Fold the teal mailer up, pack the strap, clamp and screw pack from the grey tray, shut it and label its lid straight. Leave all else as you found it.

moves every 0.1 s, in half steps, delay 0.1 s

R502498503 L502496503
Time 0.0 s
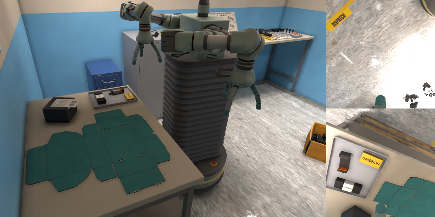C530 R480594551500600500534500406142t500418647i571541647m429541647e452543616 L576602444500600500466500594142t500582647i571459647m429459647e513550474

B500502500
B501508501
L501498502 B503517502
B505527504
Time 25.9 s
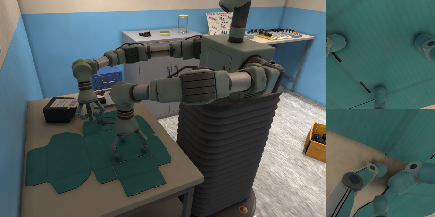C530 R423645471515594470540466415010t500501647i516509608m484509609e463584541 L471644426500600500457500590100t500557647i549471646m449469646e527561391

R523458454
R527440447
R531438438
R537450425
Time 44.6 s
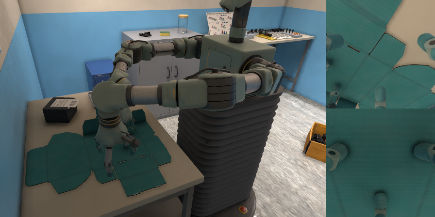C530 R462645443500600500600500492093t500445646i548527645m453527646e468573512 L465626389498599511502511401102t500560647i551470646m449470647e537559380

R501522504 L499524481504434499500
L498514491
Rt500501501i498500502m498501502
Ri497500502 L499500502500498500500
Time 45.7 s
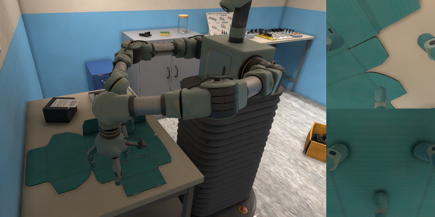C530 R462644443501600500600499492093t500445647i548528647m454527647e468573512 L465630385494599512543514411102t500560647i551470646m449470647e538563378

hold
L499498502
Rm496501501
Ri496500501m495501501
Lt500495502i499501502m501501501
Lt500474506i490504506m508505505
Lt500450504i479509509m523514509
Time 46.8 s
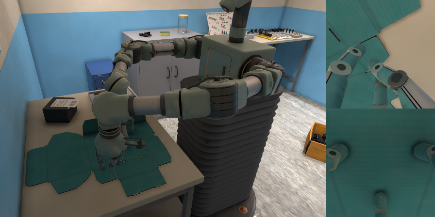C530 R462644443501600500600499492093t500446647i548528647m453527647e468573512 L464630385494599512543514411032t500480640i521484657m478488657e538563378

Lt500496497i497501499m505503498
Rm494501501 Lt500503502i496504492m508505492
Lt500520512i496506477m505502476
Lt500523512i501504460m501500461
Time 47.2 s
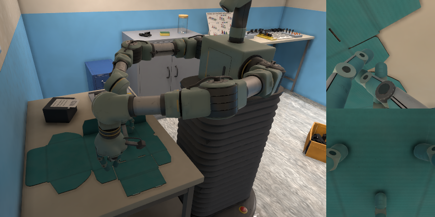C530 R462644443501600500600499492093t500445647i548528647m453527646e468573512 L464630385494599512543514411020t500472634i511490652m490495651e538563378

Lt500524510i506500465m493495463
Li505496474m494494475
Ri495499501 Lt500513506i501497489m501498486
Lt500505501i503498497m497498497
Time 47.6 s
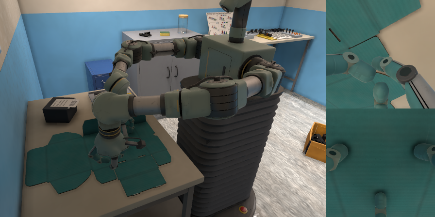C530 R462644443501600500600499492093t500445647i548528647m453527647e468573512 L464630385494599512543514411008t500497646i514492611m486492611e538563378

Li502499498m498499498
L500524500
Rm494502501 L498568499
L500588500500502500500i500500499
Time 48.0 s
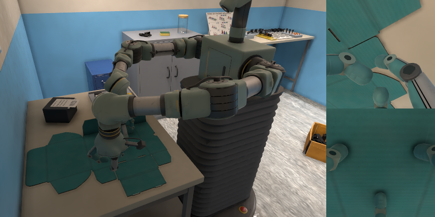C530 R462644443501600500600499493093t500445647i547528646m453527647e468573512 L464631385494599512542514411009t500500646i517490609m484491608e538563378

Rm494502500 L500570500
hold
hold
hold
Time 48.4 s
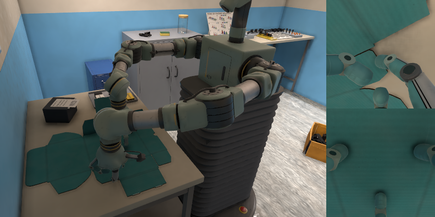C530 R462644443501600500600499492093t500446647i547528646m453527646e468573512 L464642385494599512542514410009t500500646i517490608m484491608e537570378

Rt500500499m493502501 L499510504
Rt500500499 L495522509
Rt500499500 L494522515
Rt500500501i496498502 L491512518
L494496515
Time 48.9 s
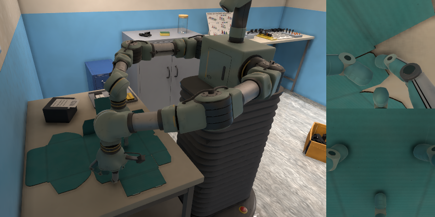C530 R462644443501600500600499492093t500446646i547527646m453527646e468573512 L464645386494599512542514410009t500500646i517490608m484491608e536572379

L495484511
L495476509t500498500
Ri496499501 L495468509t500497499
L494460513
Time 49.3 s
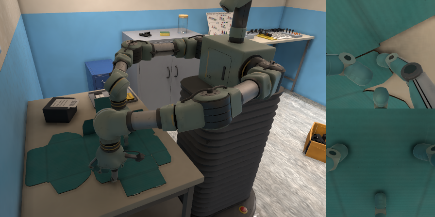C530 R462644443501600500600499492093t500445647i547527647m453527647e468573512 L463643388494599512542514410011t500503648i517490608m484491608e536571380

L493454519t500495498
Rm493503500 L489452526t500494497
L487452534502500499500t500493497
L482456543t500491496
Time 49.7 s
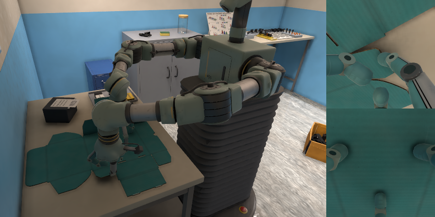C530 R462644443501600500600499492093t500445647i547527647m453527647e468573512 L462637389494599512542513410012t500504649i517490608m484491608e535567380

L483464541t500491495
L501488502508500502500t500491495
L523516454515500506500t500491495
L535556431520500510500
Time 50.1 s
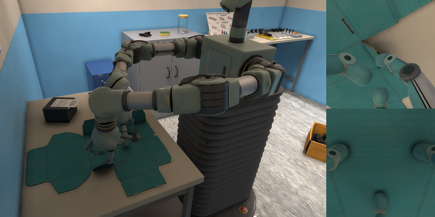C530 R462644443501600500600499492093t500445647i547527646m453527646e468573512 L460630394494599513542514410010t500499646i517490608m484491608e533563383

L529578437524500513500t500500499
Rt500499500m496502501 L517578469524500513500t500504502
L503560497522500510500t500505503
Rm497501501 L490532522514500508500
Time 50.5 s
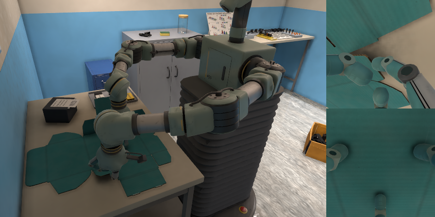C530 R462644443501600500600499492095t500446647i547527646m450528646e468573512 L464641385489596525541527413012t500496644i517490608m484491608e540573375

Rm498501501 L484510537
Rm499500501 L480482544
Rt500504500i493496500m506497500 L480458544
Rt500508500i489494500m511494500 L476440551
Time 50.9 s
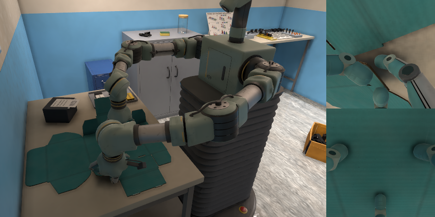C530 R462644443501600500600499492095t500445647i547527646m450529647e468573512 L462644389485594531540534415009t500499647i517490608m484491608e540577375

L473438563
Ri489494500 L467452576
Rt500504500i492496500m508496500 L463472583
Rt500501500i495498501m505497501 L463498585
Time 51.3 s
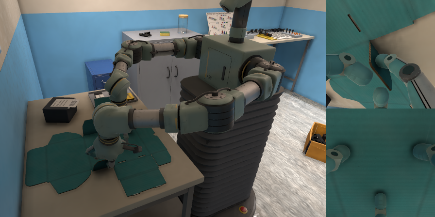C530 R462644443500600500600500492090t500449647i547526646m453527646e468573512 L458635398485594531540534415010t500501648i517490608m484491608e537572379

Ri497499501m503498501 L464520579t500498499
Rt500499500i498500501 L470540564
Ri499500501m502499501 L476550550t500498498
Rt500498500m501499500 L485544531
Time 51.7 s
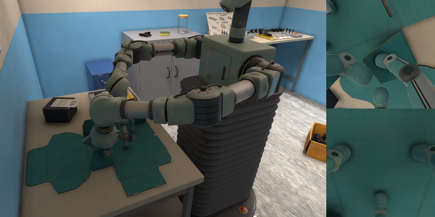C530 R462645443500600499600500492088t500449646i546526645m454527646e468573512 L452637411485594531540534415009t500500647i517490608m484491608e530573385

Ri500501501 L497522520
L524476511497500497500
Rm500500501 L554434508493500496500
L591418500491500495500t500501501
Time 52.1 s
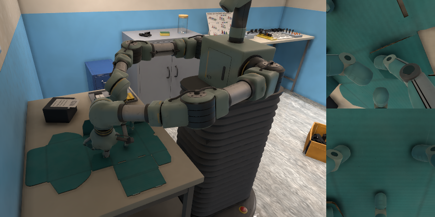C530 R462645443500600500600500492088t500449646i546526645m454527645e468573512 L451642415486594531540534415010t500499645i517490608m484491608e529576387

Ri501501501 L618432492489500495500e580432426
L635462483489500493500
Rt500497501 L643482478489500493500
L646498475489500493500
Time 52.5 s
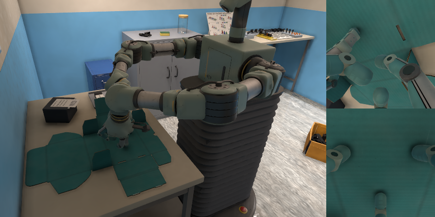C530 R462645443500600500600500492088t500449646i546526645m454527646e468573512 L467630414488596525541528413009t500500646i517490608m484491608e540565376

L644506472489500493500
L642516472489500493500
L637528475489500493500
L617552480489500493500
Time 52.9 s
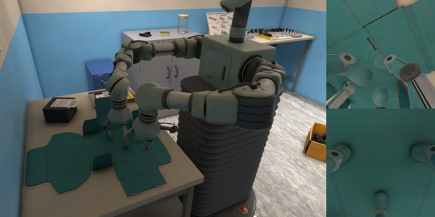C530 R462645443500600499600500492088t500449646i546526645m454527646e468573512 L491631409491598519542521412009t500500646i517490608m484491608e557562365

L589570485489500493500
L552562491
hold
hold
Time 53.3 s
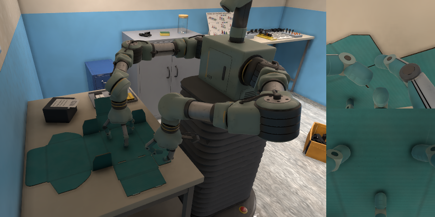C530 R462645443500600499600500492088t500449647i546526645m454527646e468573512 L508640406494599513542515411009t500500646i517490608m484491608e568565360

hold
hold
L498512506500502500500
L495524509e484506506
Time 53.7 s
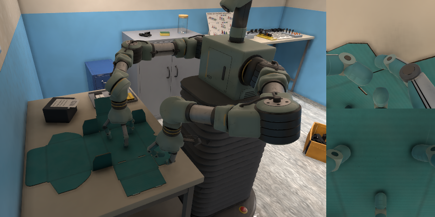C530 R462645443500600499600500492088t500449647i546526645m454527646e468573512 L509642406494599513542514411009t500500646i517490608m484491608e568566360

L494524515498502499500e479508507
L491512518e479502507
L493494517
L494486513
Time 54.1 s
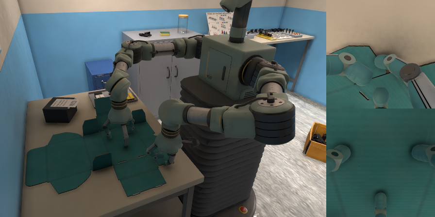C530 R462645443500600499600500492088t500449647i546526645m454527646e468573512 L508645407494599512542514410009t500500646i517490608m484491608e566567361

L495476509
L495468509
L494458513t500496499
L491454518t500496498
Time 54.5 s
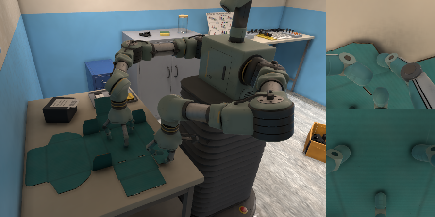C530 R462645443500600499600500492088t500449647i546526645m454527646e468573512 L508642409495599512542513410011t500503648i517490608m484491608e565565361

L487452525t500495497
L485452533t500493496
L481456540t500491496
L481462538t500490495
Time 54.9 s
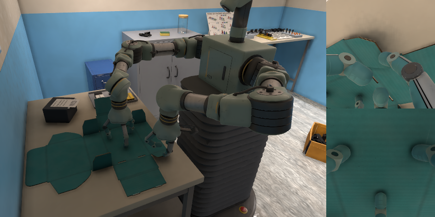C530 R462645443500600499600500492088t500449647i546525645m454527646e468573512 L506634412495599512542513410013t500506649i517490608m484491608e563561362

L500486500507502504500t500489494
L521514454515502506500t500488494
L531554432522500510500t500491495
L529576439526500511500t500499500e591566460
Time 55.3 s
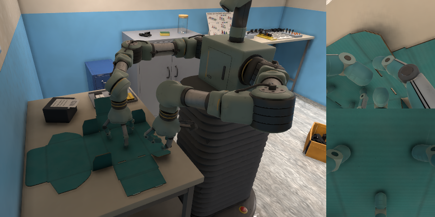C530 R462645443500600499600500492088t500449647i546526645m454527646e468573512 L506632411493598516541517410012t500495644i517490608m484491608e564561362

L516576471524500513500t500504502
L503558497522500510500t500506503
L490532522
L482510537
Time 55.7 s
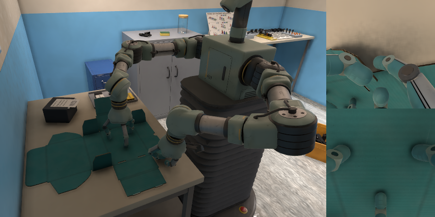C530 R462645443500600499600500492089t500449647i546526645m454527646e468573512 L509644406487595529539532414010t500499646i517490608m484491608e576571357

L478482544
L479460546
L476442551
L473438563
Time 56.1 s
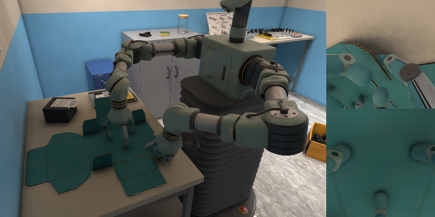C530 R462645443500600499600500492089t500449647i546526645m454527646e468573512 L506642412486594531540534415009t500500647i517490608m484491608e572572358

L465448576
L461470583
L461498585e422500535
L464522579t500498499e426508536
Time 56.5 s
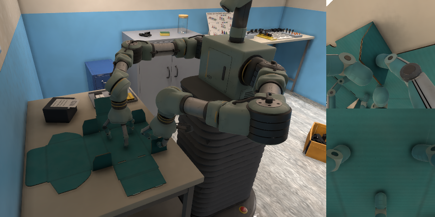C530 R462645443500600499600500492089t500449647i546526645m454527646e468573512 L500634424486594531539533414010t500501647i517490608m484491608e563568361

L470540566
L476548550t500498499
L485542531
L497528518501500502500t500499500
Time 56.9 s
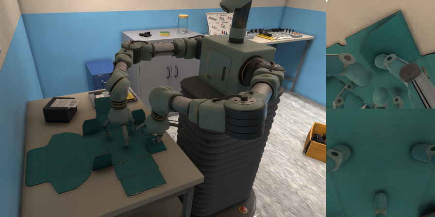C530 R462645443500600499600500492089t500449647i546526645m454527646e468573512 L495640434487594531539533414009t500500646i517490608m484491608e552570367

L525506515501500513500t500499500
L554490516502500523500
L577478513502502532500
L582478503501502533500t500501501
